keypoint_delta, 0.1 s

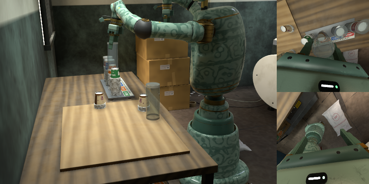R 194 193 2001, 0 100 0, 26 0 97, 110. L -148 255 1581, -19 98 -6, 25 11 96, 61. Base. Camera 519, -1 31 95, 100 2 0

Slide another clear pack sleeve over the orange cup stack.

R500500500500499499500499500 L500514501498499494500499503
